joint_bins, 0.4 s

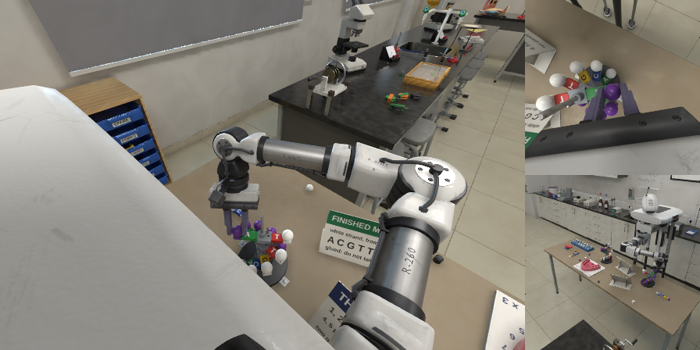R joints -2 97 -91 112 -65 94 -105, 426 335 160, -25 -25 -94, -64 77 -4, 27. Torso joints 683. Base. Head 44 43. Camera 230 57 660, 53 51 -68, 69 -72 0

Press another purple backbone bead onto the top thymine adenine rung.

125 124 120 125 122 127 128 42 128 128 128 128 128 128
